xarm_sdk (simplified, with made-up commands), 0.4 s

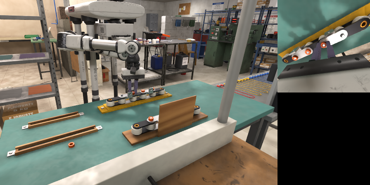R 565 -122 69, 0 0 -100, -34 -94 0, 19. Base. Camera 1245 -577 399, -75 54 -38, 58 81 2
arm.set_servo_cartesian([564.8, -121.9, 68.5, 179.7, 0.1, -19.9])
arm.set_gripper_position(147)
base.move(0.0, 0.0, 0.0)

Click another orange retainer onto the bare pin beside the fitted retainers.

arm.set_servo_cartesian([564.7, -121.9, 61.1, 179.8, 0.1, -19.9])
arm.set_gripper_position(0)
base.move(0.0, 0.1, 0.0)
